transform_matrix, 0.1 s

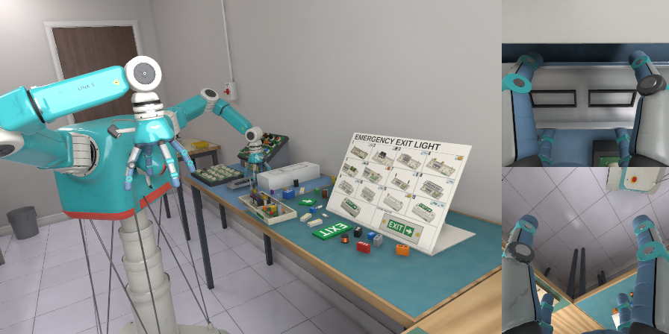R 383 -394 311, 0 1 -100, 64 77 1, 126, tips 0 -73 123, 72 0 123, 0 72 123, -72 0 123. L 361 543 25, -1 0 -100, -6 -100 0, 123, tips 0 68 124, 67 0 123, 0 -68 124, -67 0 124. Base. Camera 756 -1018 486, -26 94 -25, 97 23 -11
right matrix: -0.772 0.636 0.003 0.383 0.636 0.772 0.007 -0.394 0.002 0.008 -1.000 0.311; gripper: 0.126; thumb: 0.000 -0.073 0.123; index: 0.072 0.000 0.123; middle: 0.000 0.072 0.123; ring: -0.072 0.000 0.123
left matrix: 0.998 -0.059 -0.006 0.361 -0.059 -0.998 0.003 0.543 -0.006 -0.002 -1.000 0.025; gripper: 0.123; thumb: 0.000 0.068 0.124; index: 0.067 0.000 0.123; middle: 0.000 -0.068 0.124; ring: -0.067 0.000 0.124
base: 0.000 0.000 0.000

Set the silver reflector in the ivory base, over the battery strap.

right matrix: -0.772 0.636 0.004 0.383 0.636 0.772 0.008 -0.395 0.002 0.009 -1.000 0.311
left matrix: 0.998 -0.064 -0.004 0.362 -0.064 -0.998 0.003 0.542 -0.005 -0.003 -1.000 0.071; gripper: 0.108; thumb: 0.000 0.051 0.128; index: 0.038 0.000 0.126; middle: 0.002 -0.040 0.128; ring: -0.041 0.000 0.127
